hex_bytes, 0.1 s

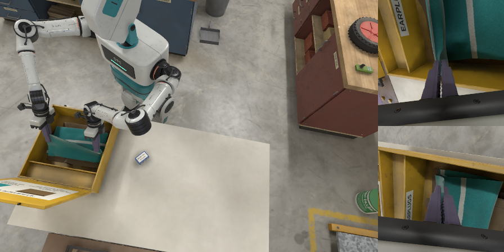R -610 1205 440, -7 89 -45, 14 46 88, 3. L -360 1207 396, -7 89 -45, 14 46 88, 4. Base. Camera 1330, 10 90 41, 99 -11 0

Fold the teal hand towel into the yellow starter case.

80084581180F8077FDFFC80184880E8088057FDFFF800800800
